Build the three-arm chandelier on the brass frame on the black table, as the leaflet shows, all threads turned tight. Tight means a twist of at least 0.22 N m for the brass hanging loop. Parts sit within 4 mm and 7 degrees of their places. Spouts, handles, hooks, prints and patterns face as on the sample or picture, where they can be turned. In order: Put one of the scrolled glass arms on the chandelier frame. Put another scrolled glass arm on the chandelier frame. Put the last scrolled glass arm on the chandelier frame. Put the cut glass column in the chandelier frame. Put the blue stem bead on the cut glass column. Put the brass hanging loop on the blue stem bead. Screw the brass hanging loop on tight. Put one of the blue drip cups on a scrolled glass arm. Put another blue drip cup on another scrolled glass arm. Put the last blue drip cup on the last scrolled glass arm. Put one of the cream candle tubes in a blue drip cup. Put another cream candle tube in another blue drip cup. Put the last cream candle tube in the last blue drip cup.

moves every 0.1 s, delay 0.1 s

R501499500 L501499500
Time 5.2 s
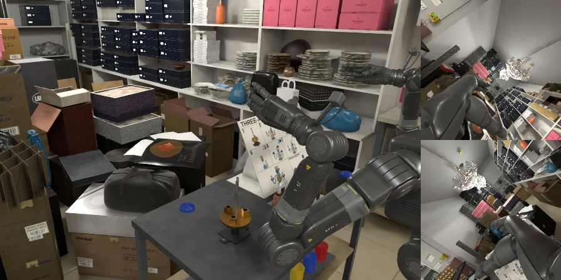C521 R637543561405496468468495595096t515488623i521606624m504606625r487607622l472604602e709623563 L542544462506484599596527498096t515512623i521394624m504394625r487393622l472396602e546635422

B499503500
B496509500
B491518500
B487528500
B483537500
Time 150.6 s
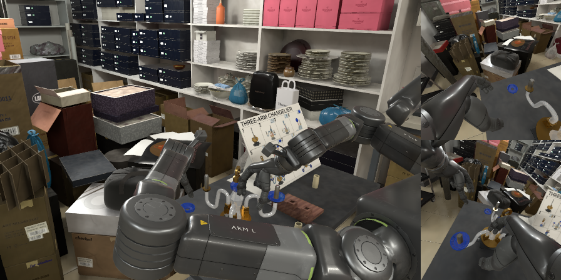C521 R533614447471594485451498587065t515507625i524586625m507586625r490540566l479539559e625573484 L477619464532590529568499427071t515496624i524410625m506410625r490460566l478461560e477571356

R543500537497500505500 L498528551499519504500
R534500544496500504500 L498528550499519504500
R526500550496500504500 L498530549499519504500
R518500554497500505500 L499530545499517504500
R513501555497500505500e542515501 L500531539500515504500
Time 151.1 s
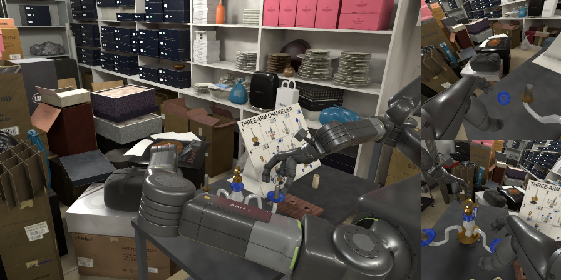C521 R551614473462590479451500587065t515507625i524586625m507586625r490540566l479539559e655581491 L475637492533593512537499407071t515497624i524410625m506410625r490460566l478461560e482582386

R510504552498500504500e532512499 L501525527500511503500
R509507546498500504500e524511498 L501518514500507502500
R508509533 L500508505501503501500
R507510519
R504506508500501501500
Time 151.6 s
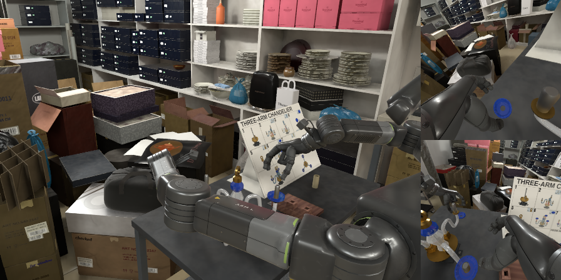C521 R555618493457587476450500587065t515507625i524586625m507586625r490540566l479539559e667587491 L475646500532594509525500403071t515497624i524410625m506410625r490460566l478461560e487591398

L501499499500500500500
hold
hold
hold
hold
hold
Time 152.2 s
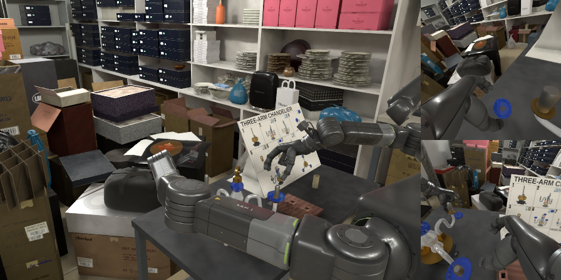C521 R556619494456587476451500587065t515507625i524586625m507586625r490540566l479539559e668587491 L475646500532594509525500403071t515497624i524410625m506410625r490460566l478461560e488591398

R500499499 L501498498
L501497498
R500499499
hold
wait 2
L503506499
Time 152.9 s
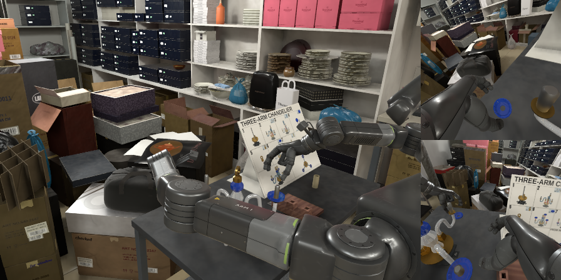C521 R555619494456587476451500587065t515507625i524586625m507586625r490540566l479539559e667587491 L475645500532594509525500403071t515497624i524410625m506410625r490460566l478461560e487591397

L505513500500500501500
L507519500
L508520501e503507505
L507518501
L506514501t500497500i500504500m500503500
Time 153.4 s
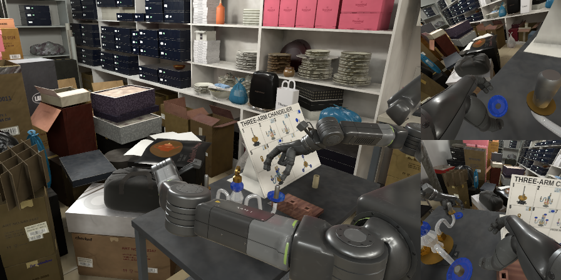C521 R555619494456587476451500587065t515507625i524586625m507586625r490540566l479539559e667587491 L478655500531595508525500403071t515497624i524410625m506410625r490460566l478461560e488594398

L504510500t500495500i500506500m500505500
L503506499i500506500m500505500
L502503499t500496500i500505500m500505500
L502501499t500496500i500505500m500505500
Lt500496500i500505500m500505500
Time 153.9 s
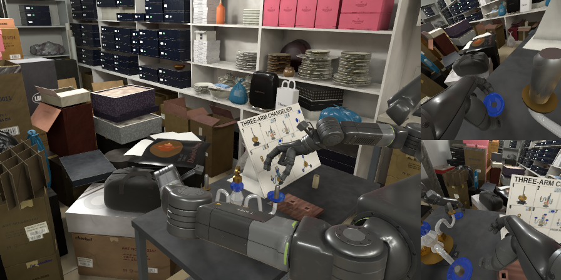C521 R555619494456587476451500587065t515507625i524586625m507586625r490540566l479539559e667587491 L479658501531595509525501403056t515490624i524419625m506417625r490460566l478461560e488596399

Lt500496500i500505500m500505500
Lt500496500i500505500m500505500
Lt500496500i500505500m500505500
Lt500501500i500499500m500505500
Lt500499500i499500500m500501500
Lt500494500i500502500m500502500l501500499
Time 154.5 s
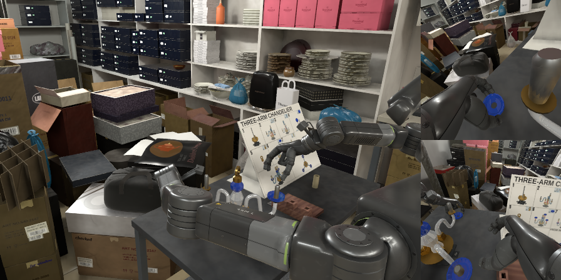C521 R555619494456587476451500587065t515507625i524586625m507586625r490540566l479539559e667587491 L479658501531595509525501403051t515489625i523422625m506422626r490460566l478461560e488596399

Lt500489499i500505500m500504499r500500497l501499498
Lt500487498i500506499m500505498l501500497
Li499506499m500506498r500500497l501500497
Lt501488499i499507499m500507499r500500497l501500497
Lr500500497
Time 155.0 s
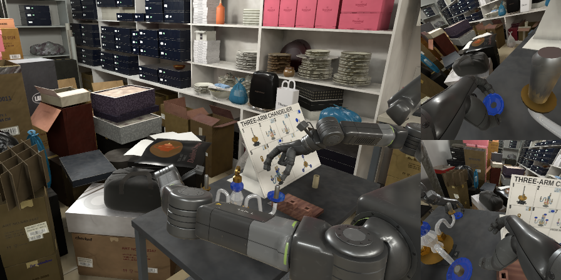C521 R555619494456587476451500587065t515507625i524586625m507586625r490540566l479539559e667587491 L479658500531595509525500403049t515486624i524423625m507422625r490460562l479461556e488596399

L501498499r500500497l500500498
L501490499r500499497l500500498
L501478499
L502464499r500499498l500499498
L502455498
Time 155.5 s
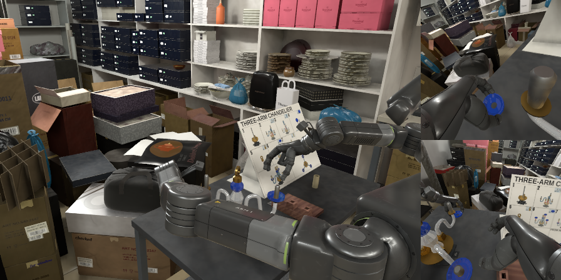C521 R555619494456587476451500587065t515507625i524586625m507586625r490540566l479539559e667587491 L479651500531595508525500403049t515487624i524424625m507423625r490459558l479460553e487592398

L503450498e499472497
L505449497r500499498l500499499
L509449495
L512450493
L519453489r499498499l500499499
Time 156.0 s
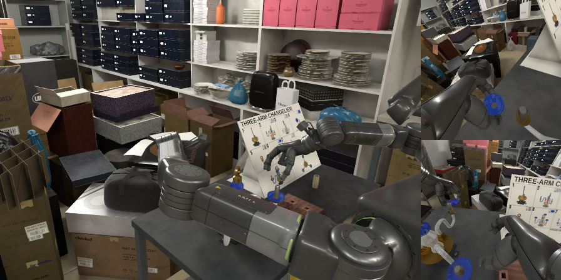C521 R555619494456587476451500587065t515507625i524586625m507586625r490540566l479539559e668587491 L483625499531595509526501403049t515487624i524424625m507423625r490458556l478459551e486578393

L525459485e497474485
L529470483e498474484
L528481484499500499500e498482486
L520495488
L510508493
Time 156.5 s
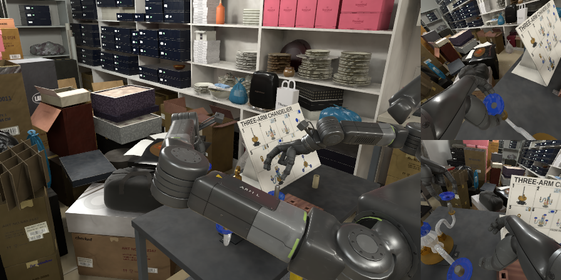C521 R555619494456587476451500587065t515507625i524586625m507586625r490540566l479539559e667587491 L495613491531595508526500403049t515487624i524424625m507423625r490457555l478458550e485567385

L504507498500500500500
hold
hold
hold
hold
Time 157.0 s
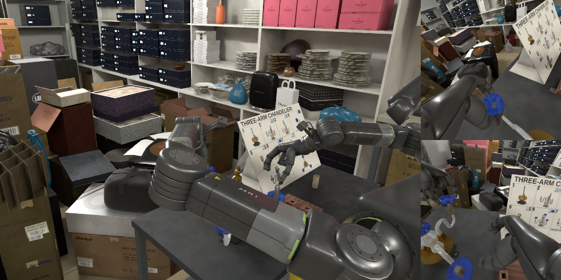C521 R555619494456587476451500587065t515507625i524586625m507586625r490540566l479539559e667587491 L496615491532595508526500403049t515487624i524424625m507423625r490457555l478458550e484568385

hold
Lt502487498
hold
L501499500
L501500500498500500500
L500501500
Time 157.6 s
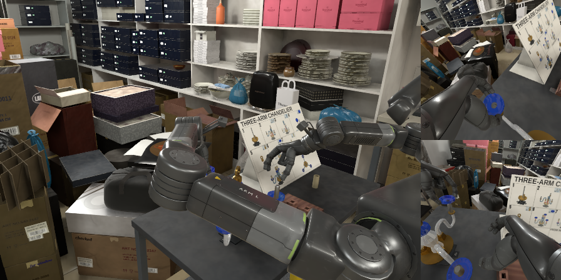C521 R555619494456587476451500587065t515507625i524586625m507586625r490540566l479539559e667587491 L496615491532595507526499403048t516487624i524424625m507423625r490457555l478458550e484568385

L500502500
L500502499
L501503499
L501508499
L501515499
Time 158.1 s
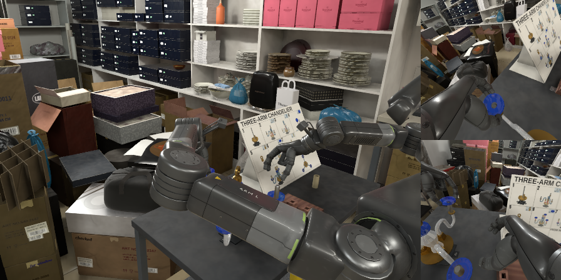C521 R555619494456587476451500587065t515507625i524586625m507586625r490540566l479539559e667587491 L496618491532595506526498403048t516487624i524424625m507423625r490457555l478458550e484569386

L501520498
L501521498
L501518499
L501513499
L502507499t500487499
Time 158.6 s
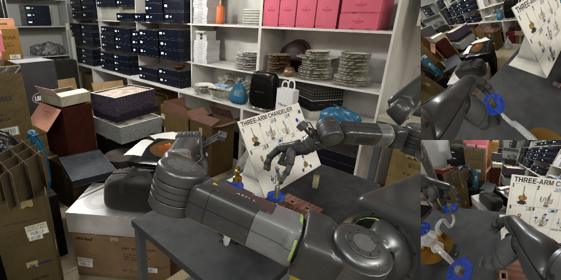C521 R555619494456587476451500587065t515507625i524586625m507586625r490540566l479539559e667587491 L496628491532595506526498403048t516487624i524424625m507423625r490457555l478458550e483574386

L502503498
hold
hold
L501498499
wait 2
L501499499t500494500i500503500m500503500
Lt501500500i500501500m500501500
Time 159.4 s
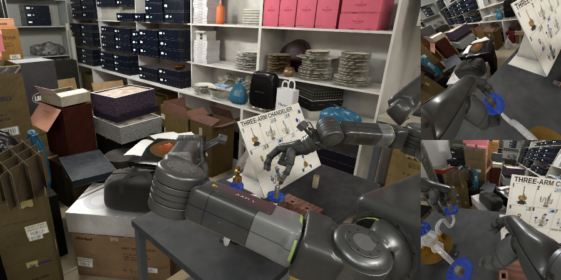C521 R555619494456587476451500587065t515507625i524586625m507586625r490540566l479539559e667587491 L497629491532595506526498403049t516487624i524423625m507423626r490457555l478458550e483574386

Lt500501500i500499500m500499500
Lt500501500i500498500m500498500
Lt500502500i500497500m500497500
Lt500502500i500497500m500497500
Lt500505500i500492500m500493500r500502504l501501503
L501499499t499504500l500501503
Lt499502500r500502507l501502506
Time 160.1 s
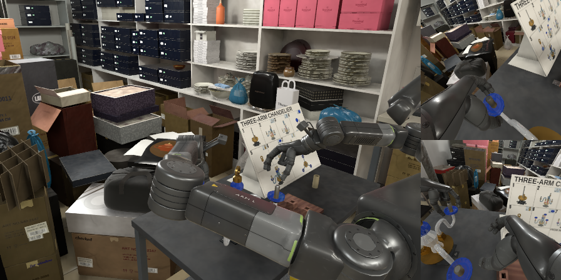C521 R555619494456587476451500587065t515507625i524586625m507586625r490540566l479539559e667587491 L497629491532595506526498403061t516492625i524416626m507416626r490458558l478459552e483574386

R501498497t500502500i500497500m500497500 L500498499r500500504l500501503e502495503
R502491490500498500500t500507500i500492500m500492500 L498490499r500500504e502493502
R503484480501497499500t500511500i500489500m500488500 L495481497l500500502e500495497
R505483466501494499500t500510500i500495500m500495500 L491475487501502498500r500500502e495498486
R506486454501491498500t500503500i500496500m500495500 L487474475501504496500r500500502
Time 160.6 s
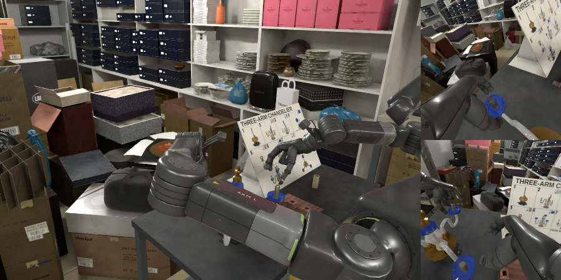C521 R556615489458587475449499586047t515515625i524577625m507577625r490540566l479539559e668585490 L495624490532595506525498403065t515493625i524413626m507414626r490459564l478460557e483572383

R507491448501490498500t500503500 L484477463502507493500l501500502
R507495446501489498500i500497500 L483481456503510491500r500501501
R507505447501489498500t500501500i500499500e493496501 L483491454503511490500
R507515452501490498500t500501500e491501501 L486500458502510491500l500501501
R506531463500493499500e492513502 L490508470501506493500
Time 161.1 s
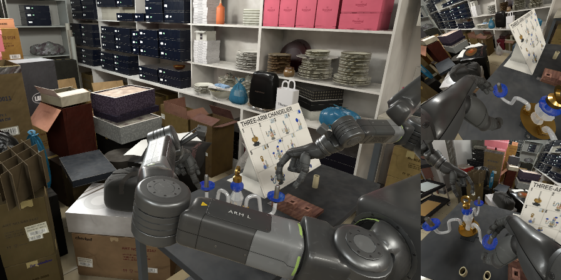C521 R560614462465589470434499575041t515518625i524574625m507574625r490540566l479539559e664583491 L487616470545589505511500401065t515493625i524413626m507414626r490460566l479460559e477578364

R505544475500495499500e493524502 L495511484500503496500
R504547485e496528502 L499509495
R502540492 L501501499
R502529496
R502517497
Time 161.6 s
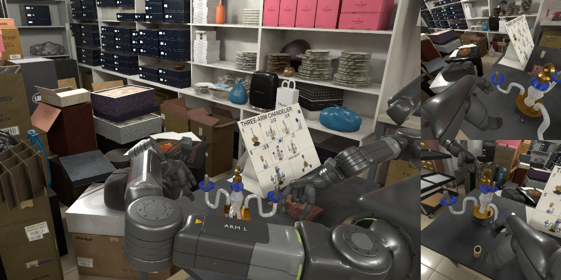C521 R561635452469589468429500571040t515519625i524574625m507574625r490540566l479539559e662595491 L485620464550587503506500400065t515493625i524413626m507414626r490460566l478461560e476581361

R501507498
R501502500
hold
hold
hold
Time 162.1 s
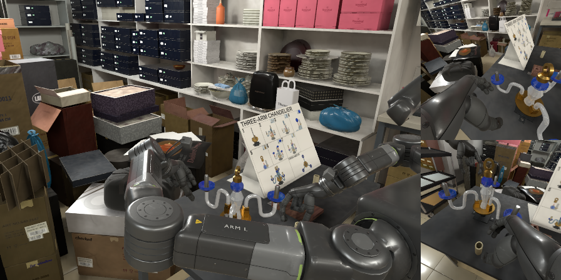C521 R562639451469590468429500571040t515519625i524574625m507574625r490540566l479539559e662597491 L485619463550587503507500400065t515493625i524413626m507414626r490460566l478461560e476581361

hold
hold
L502499500
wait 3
R499506497
R497513495500500501500
R495518493
R494518493
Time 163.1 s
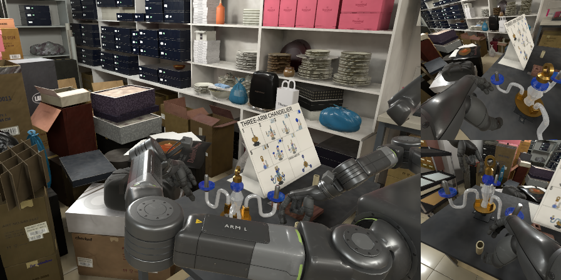C521 R560642450468589468429500571040t515519625i524574625m507574625r490540566l479539559e660601491 L485620463550587503507500400065t515493625i524413626m507414626r490460566l478461560e476581361

R494517493
R496514494t500504500i500497500m500497500e492509499
R498510496t500506500i500495500m500495500
R499506497t500506500i500495500
R500503498t500506500i500495500m500495500
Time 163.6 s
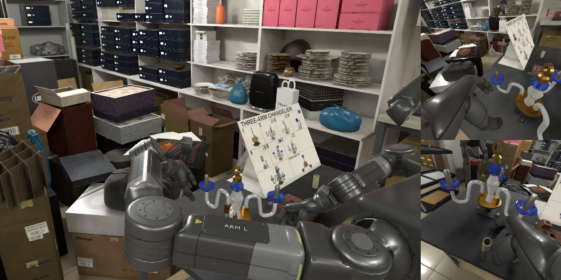C521 R558650447468589468429500571032t515523625i524571625m507570625r490540566l479539559e656606490 L485619463550587503507500400065t515493625i524413626m507414626r490460566l478461560e476581361

R500501499t500505500i500495500m500495500
Rt500506500i500495500m500495500
Rt500505500i500495500m500495500
Rt500506500i500495500m500495500
Rt500501500i500494500m500499500
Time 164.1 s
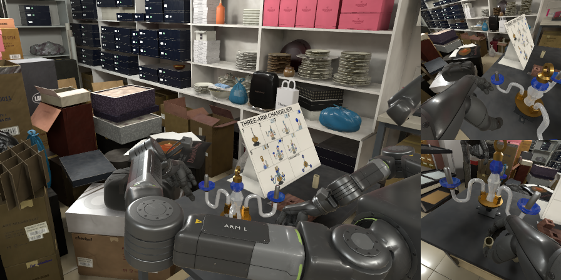C521 R557651447468589468429500571018t515530625i524563626m507564625r490540566l479539559e656606490 L485620463550587503507500400065t515493625i524413626m507414626r490460566l478461560e476581361

Rt500505498i499498499m500499499
Rt501510496i499497498m499497498r500501498l500501498
Rt501513496i499497498m499496498r500500497l501500497
Rt501509498r500500497l501501497
Ri499495499m500496499r500500497l501501497
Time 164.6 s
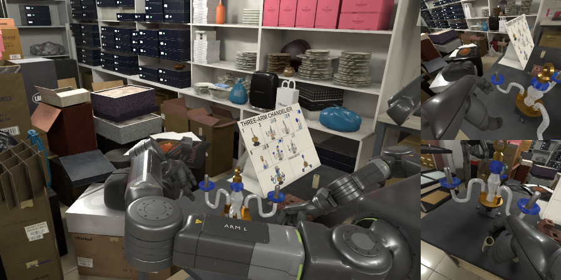C521 R557651447468589468429500571016t515532624i524563625m506563625r490540563l479539557e656606490 L485620463550587503507500400065t515493625i524413626m507414626r490460566l478461560e476581361

Rr500500497
Rr500500497l500500498
Rr500500497l500500498
R501498499t501509497l500500498
R498489498r500501498l500501498
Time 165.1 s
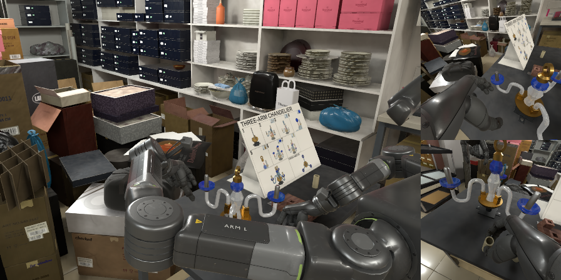C521 R557651447468589468429500571016t515532624i524563625m506563625r490540559l479540554e656606490 L485620463550587503507500400065t515493625i524413626m507414626r490460566l478461560e476581361

R493478497500501500500m500496498l500501498
R481468494500503500500i499495498r499501498e472480503
R470462491500505500500i499494498r499501499l500501499e458476501
R464458489500506500500t501510497e451474497
R463459489500506500500r500502499e451474493 L501499500
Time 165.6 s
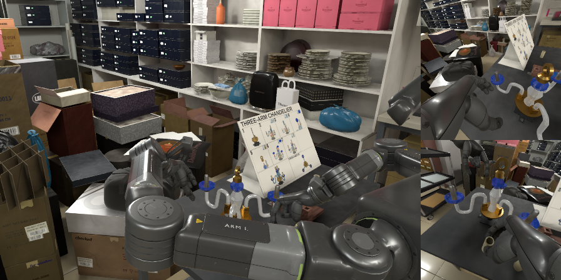C521 R548637444467589470433500574015t515532624i524562625m506562625r490541557l478542551e639596490 L485619463550587503507500400065t515493625i524413626m507414626r490460566l478461560e476581361

R462458488500507500500m500496499
R462458488500507500500
R462458488500507500500t500511497m500495498
R462459489500507501500
R463463489500507501500e461474476
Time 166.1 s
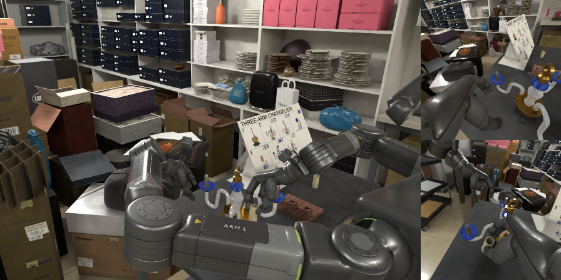C521 R524613438463589474444501583015t514532624i524562625m506562625r490543556l478542551e615583482 L485620464550587503506500400065t515493625i524413626m507414626r490460566l478461560e476581362

R464470489500507500500e467469475
R472485491500505500500e477472479
R483499494e487482486
R493504498500501501500e495489493
Re499490496
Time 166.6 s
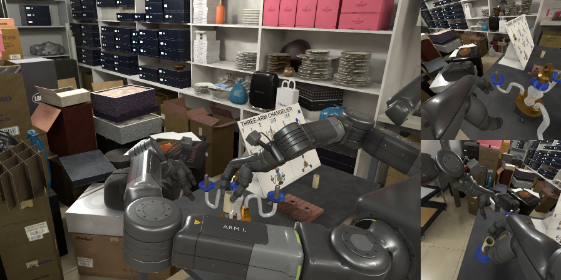C521 R512607434462590477450501586015t514532624i524562625m506562625r490543556l478542551e605571473 L485619463550587503507500400065t515493625i524413626m507414626r490460566l478461560e476581362

Re501491498
Re500491497
hold
hold
hold
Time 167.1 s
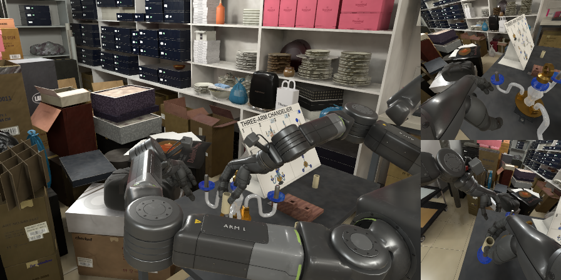C521 R511607434461589477450501587015t514532624i524562625m506562625r490543556l478542551e606567472 L485619464550587503507500400065t515493625i524413626m507414626r490460566l478461560e476581362

hold
R501499499502500499500
R501500498504500497500
R501500496506500496500
R501500496507500496500
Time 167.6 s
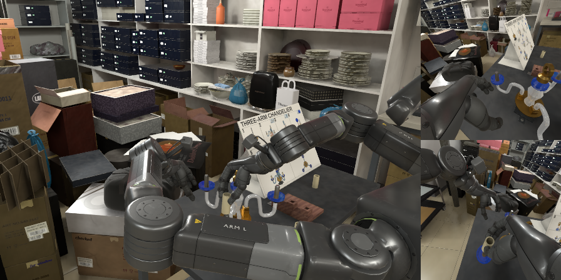C521 R511608433465592483450497587015t514532624i524562625m506562625r490543556l478542551e604566470 L485620464550587503507500400065t515493625i524413626m507414626r490460566l478461560e476581362

R501499497505500497500
R501499499503500498500t502511497
R501499500502500499500
hold
hold
